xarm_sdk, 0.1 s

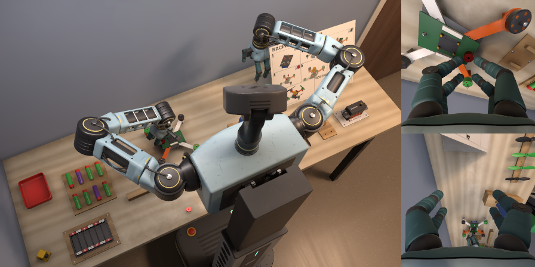R 424 -281 269, 0 0 -100, -100 1 0, 85, tips 19 -51 131, 19 50 131, -19 51 131, -19 -50 131. L 403 146 71, 16 8 -98, -43 90 1, 17, tips 19 17 131, 19 -16 131, -19 -15 131, -19 15 131. Base. Camera -325 367 1477, 42 -24 -88, -45 -89 3
right.set_servo_cartesian([423.7, -281.4, 269.2, 179.9, 0.2, -90.5])
right.set_gripper_position(649)
right.move_thumb(18.6, -51.1, 131.0)
right.move_index(18.6, 50.5, 131.2)
right.move_middle(-18.6, 50.6, 131.4)
right.move_ring(-18.6, -50.4, 131.2)
left.set_servo_cartesian([402.7, 145.7, 71.3, 179.6, 10.1, -154.7])
left.set_gripper_position(129)
left.move_thumb(18.9, 17.0, 131.1)
left.move_index(18.6, -16.1, 131.2)
left.move_middle(-18.6, -15.4, 131.2)
left.move_ring(-18.6, 15.3, 131.2)
base.move(0.0, 0.0, 0.0)

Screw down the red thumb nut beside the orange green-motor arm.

right.set_servo_cartesian([423.4, -281.3, 269.1, 179.9, 0.2, -90.5])
right.set_gripper_position(648)
right.move_thumb(18.6, -50.9, 131.1)
right.move_index(18.6, 51.3, 131.1)
right.move_middle(-18.6, 50.4, 131.4)
right.move_ring(-18.6, -50.6, 131.2)
left.set_servo_cartesian([401.9, 147.2, 75.4, 179.6, 10.1, -149.4])
left.set_gripper_position(128)
left.move_thumb(18.4, 16.4, 131.1)
left.move_index(18.6, -16.6, 131.2)
left.move_middle(-18.6, -16.2, 131.2)
left.move_ring(-18.6, 16.1, 131.2)
base.move(-0.2, 0.2, 0.0)
